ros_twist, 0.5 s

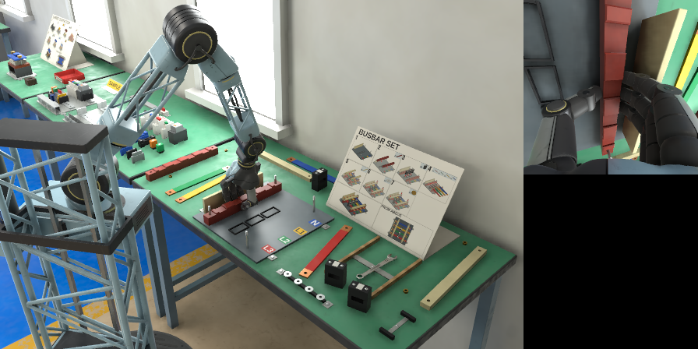R 427 -322 40, 18 23 -96, 55 78 29, 26, tips 0 -26 175, 30 23 178, 0 23 178, -30 23 178. Base. Camera -1123 -823 1066, 84 23 -49, 24 -97 -4

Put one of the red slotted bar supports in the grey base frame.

twist: {linear: {x: 0.000, y: -0.001, z: 0.003}, angular: {x: 0.00, y: 0.00, z: 0.00}}
gripper: {position: 0.032}
thumb: {thumb_x: 0.000, thumb_y: -0.019, thumb_z: 0.004}
index: {index_x: 0.000, index_y: 0.013, index_z: 0.003}
middle: {middle_x: 0.000, middle_y: 0.013, middle_z: 0.003}
ring: {ring_x: 0.000, ring_y: 0.013, ring_z: 0.003}
cmd_vel: {linear: {x: 0.000, y: 0.000}, angular: {z: 0.000}}
